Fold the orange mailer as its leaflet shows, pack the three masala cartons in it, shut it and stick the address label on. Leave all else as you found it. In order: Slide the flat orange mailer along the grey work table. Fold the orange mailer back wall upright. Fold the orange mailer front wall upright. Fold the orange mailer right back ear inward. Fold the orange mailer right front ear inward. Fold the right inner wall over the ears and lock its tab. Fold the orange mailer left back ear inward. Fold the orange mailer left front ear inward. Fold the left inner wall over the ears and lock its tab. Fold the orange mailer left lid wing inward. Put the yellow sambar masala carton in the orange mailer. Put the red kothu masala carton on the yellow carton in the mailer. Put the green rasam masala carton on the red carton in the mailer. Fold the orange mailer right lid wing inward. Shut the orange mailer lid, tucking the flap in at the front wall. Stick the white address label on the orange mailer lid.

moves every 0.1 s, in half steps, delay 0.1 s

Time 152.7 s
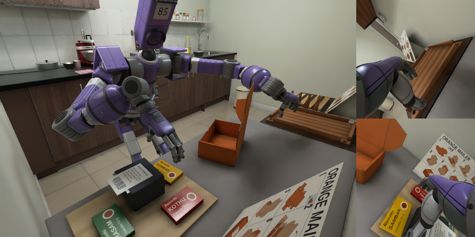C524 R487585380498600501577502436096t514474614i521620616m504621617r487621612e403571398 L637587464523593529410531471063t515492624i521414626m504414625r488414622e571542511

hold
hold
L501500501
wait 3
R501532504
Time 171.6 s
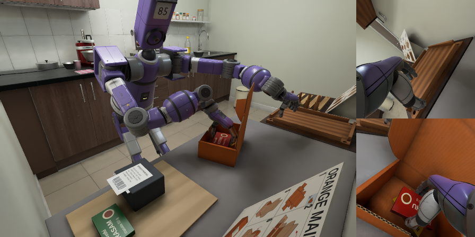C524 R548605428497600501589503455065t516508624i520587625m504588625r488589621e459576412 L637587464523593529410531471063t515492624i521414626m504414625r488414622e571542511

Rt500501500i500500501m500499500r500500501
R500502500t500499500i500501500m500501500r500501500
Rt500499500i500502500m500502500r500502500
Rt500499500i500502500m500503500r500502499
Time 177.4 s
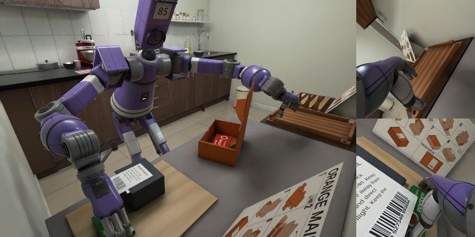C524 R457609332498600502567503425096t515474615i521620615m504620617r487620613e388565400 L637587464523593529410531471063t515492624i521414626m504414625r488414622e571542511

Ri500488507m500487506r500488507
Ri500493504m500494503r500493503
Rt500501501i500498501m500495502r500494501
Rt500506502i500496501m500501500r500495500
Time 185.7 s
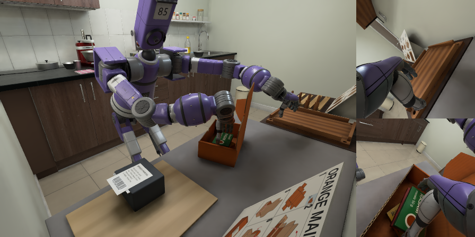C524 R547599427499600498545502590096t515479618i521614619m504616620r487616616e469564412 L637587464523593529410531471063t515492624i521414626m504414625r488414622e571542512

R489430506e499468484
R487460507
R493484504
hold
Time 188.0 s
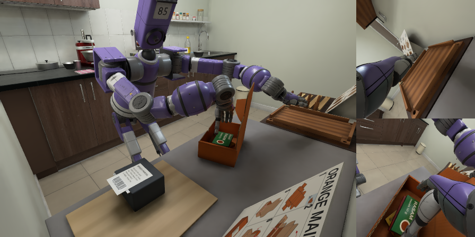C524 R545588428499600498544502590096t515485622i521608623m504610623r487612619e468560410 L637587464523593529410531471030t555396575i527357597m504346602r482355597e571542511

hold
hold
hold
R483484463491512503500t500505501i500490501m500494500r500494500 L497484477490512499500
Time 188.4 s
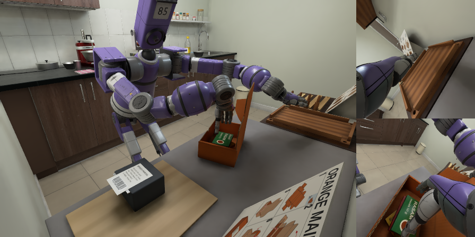C524 R545588428499600498544502590096t515488623i521606624m504607625r487607622e468560410 L637587464523593529410531471030t555396575i527357597m504346602r482355597e571542511

R467468426484526504500t500510501i500484501m500488500r500488500 L496468453480524500500
R457456413482532501500t500513501i500485501m500487500r500488500 L493454445476530498500
R455456418483530500500t500513500i500489500m500487500r500488500 L489454446476530496500
R454454422483532500500t500511500m500489500r500489500 L488450448475528494500
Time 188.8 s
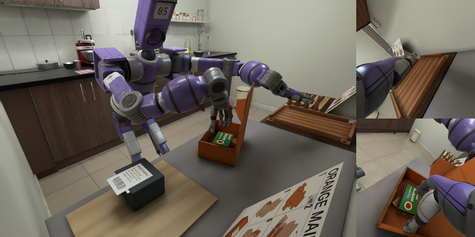C524 R536580411496599486562513577074t515501624i521589625m504593625r488594622e458556402 L636579453528595509406529485030t555396575i527357597m504346602r482355597e572539516

R450452423483534500500t500504500i500496500m500498500 L485444448475528494500
R448452428483532500500t500502500i500499500m500499500r500499500 L481438452476528493500
R447450432483532500500t500503500i500498500m500499500r500499500e448468470 L478434455476530493500e500482528
R445450436484532498500t500509500i500495500m500496500 L475432457477530491500e501482530
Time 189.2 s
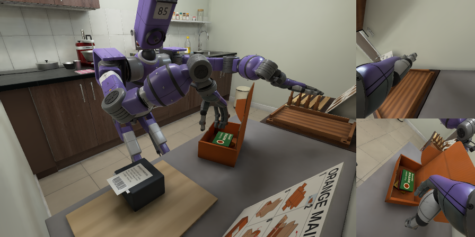C524 R525570394492596475579522557065t515507624i521585625m504588625r488587622e447550395 L632566441533593485406533500030t555396575i527357597m504346602r483355597e573536521

R445450442484534496500t500501500i500499500m499500500 L469430460476528490500e501486527
R441448443484534496500i500502500m500499500 L466424463477528489500
R440450447486532494500 L462422467477528489500
R441450451484532493500 L459420473477528489500
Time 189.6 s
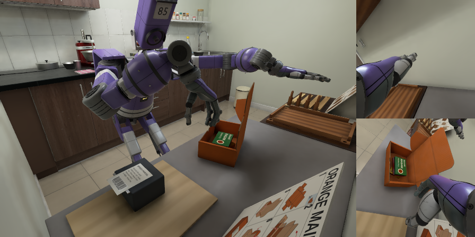C524 R513559382488594467591523534062t515509624i521585625m504586625r488586622e435545390 L625549432535586463410542513030t555396575i527357597m504346602r483355597e573533527

R440450456484534493500 L455418474477528486500
R439450461486532491500 L452418480479528484500e498486530
R435448463486532491500 L446414483479528484500
R434448467486532491500 L442414490479528484500
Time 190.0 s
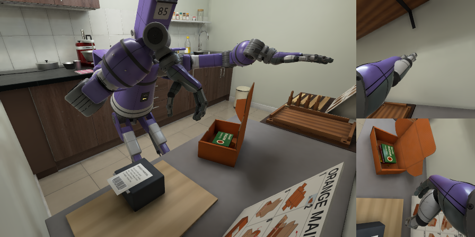C524 R499547373485590460598519508062t515508624i521585625m504586625r488586622e424541389 L614531426534575443420555524030t555396575i527357597m504346602r483355597e572531532

R435452471486532489500 L441418494479526484500
R435452474486532489500 L438420500480526483500
R434452475486532489500 L435420502480526480500
R434454481485532487500 L431422507480526480500e494488525
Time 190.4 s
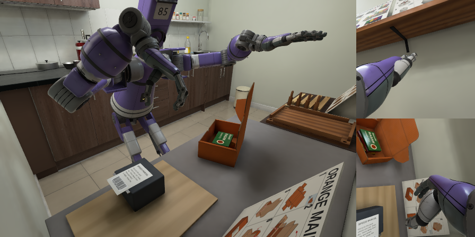C524 R485537367483587454598510482062t515508624i521585625m504586625r488586622e413538389 L600512425531561427433569529030t555396575i527357597m504346602r483355597e572530538

R434454484485532487500 L429424511483526480500
R432454488486530486500 L425428515483524480500
R435458491486528486500 L425434518483524480500
R434458492485530484500 L421436522483524477500
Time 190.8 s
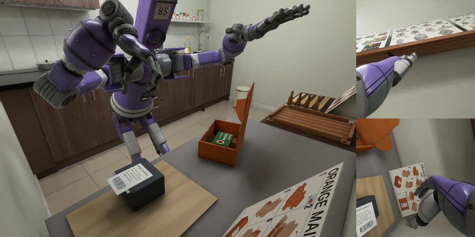C524 R470527363481584449592496460062t515508624i521585625m504586625r488586622e402535390 L584496428524546415451582530030t555396575i527357597m504346602r483355597e571528543

R438460497485528484500e452484514 L419440526485524476500
R460476500490516490500e470490510 L415444531486524477500
R486492500497506497500e487494504 L415448533486524477500
L413456535486524474500
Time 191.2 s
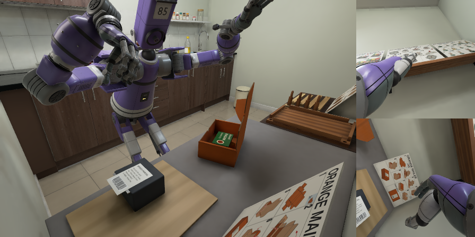C524 R461521363481581445585486449062t515508624i521585625m504586625r488586622e395534392 L565483434516532407472592527030t555396575i527357597m504346602r483355597e569527549

L412462536486522474500
L408464540486522474500
L409470542489522474500
L406478545489522474500e488494528
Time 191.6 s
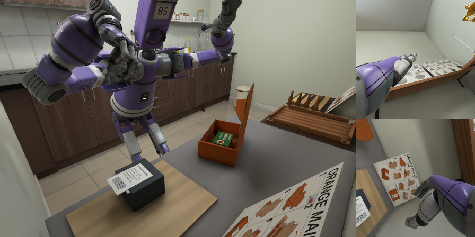C524 R461521363480582446585486449062t515508624i521585625m504586625r488586622e395533392 L548476441508522403491597521030t555396575i527357597m504346602r483355597e568528552

L413484543489520474500
L447492526493512484500
hold
hold
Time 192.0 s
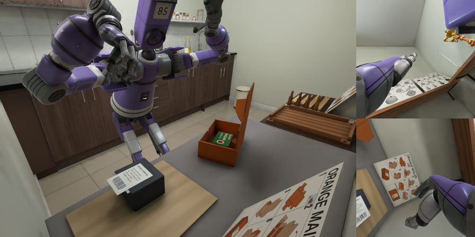C524 R461521363480582446585486449062t515508624i521585625m504586625r488586622e395533392 L533473449499515401508598515030t555396575i527357597m504346602r483355597e566527557

L501500499
B500500501
B499498509
B497493523
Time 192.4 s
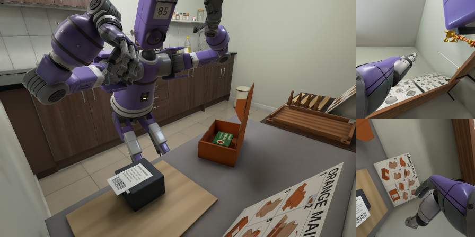C524 R463521363481582445585486450062t515508624i521585625m504586625r488586622e396533392 L533473449500516401508599515030t555396575i527357597m504346602r483355597e565527558

B495487540
B494483554
B494480564
B494478569
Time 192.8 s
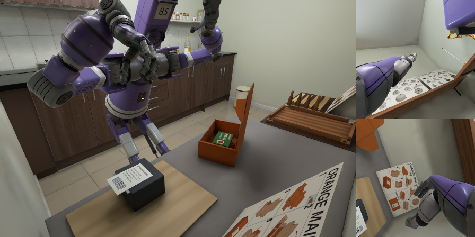C524 R475521364488582443591486460062t515508624i521585625m504586625r488586622e404533386 L535473459512515402506599516030t555396575i527357597m504346602r483355597e556527568

B494478569
B494479565
B494482557
B495486546
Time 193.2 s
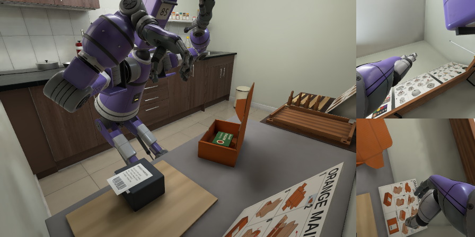C524 R498521370500582442597486481062t515508624i521585625m504586625r488586622e426533375 L535473475533516407502599517030t555396575i527357597m504346602r483355597e529527589

B497490532
B498495515
hold
hold
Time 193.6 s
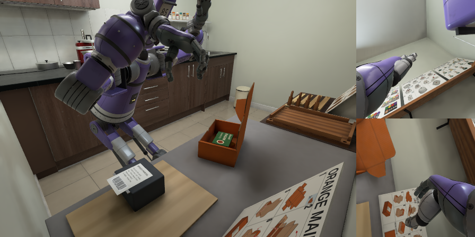C524 R503521373504582442598486487062t515508624i521585625m504586625r488586622e431533373 L535473480539516409501598517030t555396575i527357597m504346602r483355597e521527593

hold
hold
hold
hold
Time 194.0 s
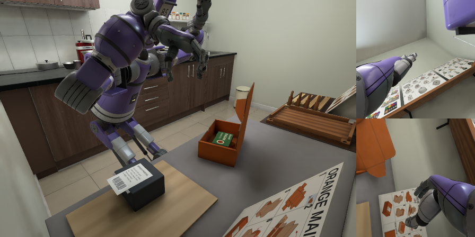C524 R503521373504582442598486487062t515508624i521585625m504586625r488586622e431533373 L535473480539516409501599517030t555396575i527357597m504346602r483355597e522527593

R524534502514504497500 L520530478507498510500
R548570500530508496500 L541562454514496520500
R555586499534510497500 L548578444517496523500
R552588502534512497500 L543580447518496521500
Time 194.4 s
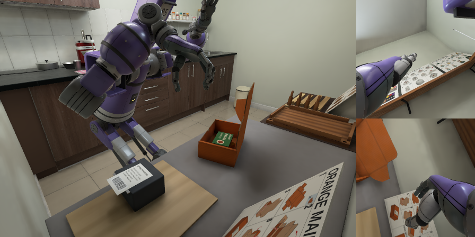C524 R511534374503590457597487480062t515508624i521585625m504586625r488586622e434539374 L542484472538527412489596525030t555396575i527357597m504346602r483355597e526527588

R547588507533514496500 L534582452520494520500
R544590507533514496500 L531588452520494520500e524502470
R538592507533516496500 L527590454520496520500
R535594510533516499500 L522592456521496519500
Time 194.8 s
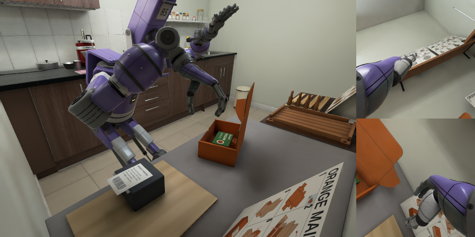C524 R520553376501598480594492467062t515508624i521585625m504586625r488586622e436548375 L548503462536545418474589538030t555396575i527357597m504346602r483355597e531528582

R531596512533518499500 L517596461523496517500
R525586511528518500500e501534507 L513594462523496517500
R515556510517512500500 L507598465523496517500e520506466
R506518503 L503598469524496516500
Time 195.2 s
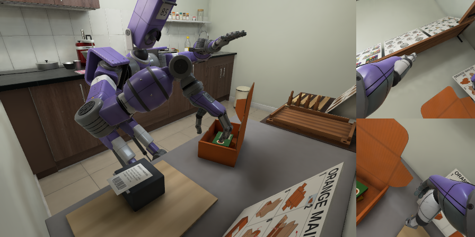C524 R526571379499600499589500455062t515508624i521585625m504586625r488586622e438555377 L551525454531562428462577551030t555396575i527357597m504346602r483355597e536531575

R499502501501500499500 L497598475525496514500
L493598476524498513500
L489602477525498514500e517516466
L487600482527500513500e514512463
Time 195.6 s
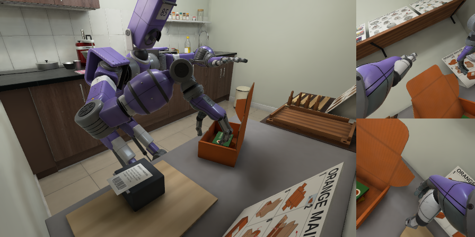C524 R526571379500600500589500455062t515508624i521585625m504586625r488586622e437555377 L550547449524577441453562563030t555396575i527357597m504346602r483355597e540534567

L483600486527500510500e513510465
L477602489527500510500
L473598493527500510500
L469600497528502512500
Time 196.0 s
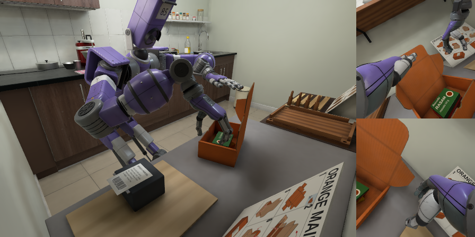C524 R526571379500600500589500455062t515508624i521585625m504586625r488586622e437555377 L546566447518588456449547572030t555396575i527357597m504346602r483355597e542537562

L467596501528502509500e510518465
L463596505528502509500e509518463
L460594508530504507500e507520462
L460588511528504506500e506524466
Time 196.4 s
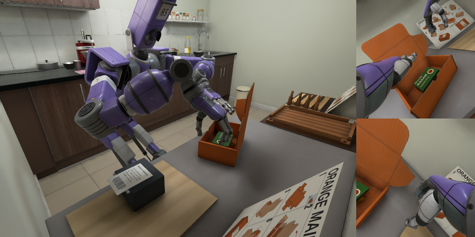C524 R526571379500600500589500455062t515508624i521585625m504586625r488586622e437555377 L538588449511596475448527581030t555396575i527357597m504346602r483355597e544542554

L474552508517502503500e503514477
L490516504
hold
hold
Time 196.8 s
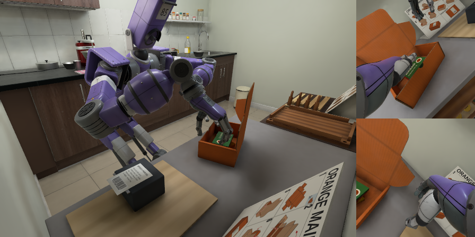C524 R526571379500600500589500455062t515508624i521585625m504586625r488586622e437555377 L533598451509598485449517584030t555396575i527357597m504346602r483355597e545545548

hold
hold
R501500499 L501500499
R500500497
L500500497
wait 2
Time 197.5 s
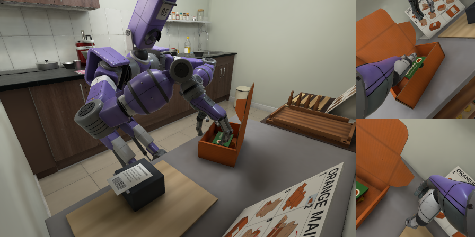C524 R526571379500600500589500455062t515508624i521585625m504586625r488586622e437555377 L533598450509598485449517584030t555396575i527357597m504346602r483355597e545545548

hold
R501500499
R500500497500498500500 L499502496
L503516486503498503500
L509530475506496506500
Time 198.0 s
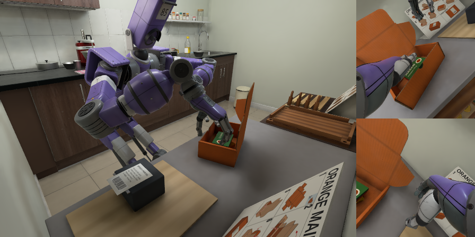C524 R526571379500600500590500456062t515508624i521585625m504586625r488586622e437555377 L534599449509599486448516584030t555396575i527357597m504346602r483355597e545546546

R501500499 L512536472508496506500
L510534473507496504500
L506522483504496501500
hold
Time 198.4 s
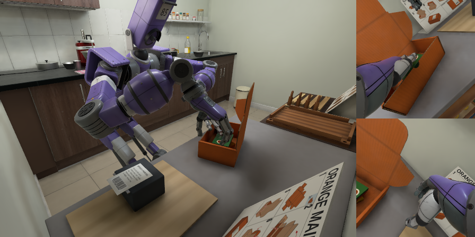C524 R526571378500600500590500456062t515508624i521585625m504586625r488586622e437555377 L535606444505599491445510583030t555396575i527357597m504346602r483355597e545548539

hold
hold
L501504501
L501512501
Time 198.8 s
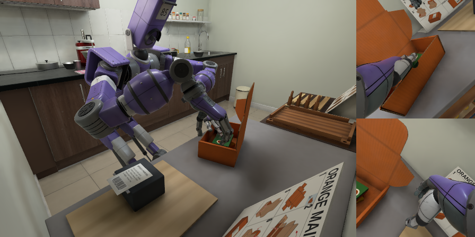C524 R526571379500600500590500456062t515508624i521585625m504586625r488586622e437555377 L536606444506599491445510583030t555396575i527357597m504346602r483355597e545549539

L500518500
L500516500
L500512500m500500499
hold
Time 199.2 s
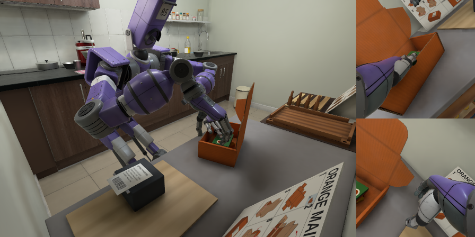C524 R526571379500600500590500456062t515508624i521585625m504586625r488586622e437555377 L536608444506599491445511583030t555396575i527357597m504345600r483355597e545550539

Lt501500500m500502502
hold
hold
L499506501t501500500r500500499
R506502497 L499510501t501500500m500503503r500501500
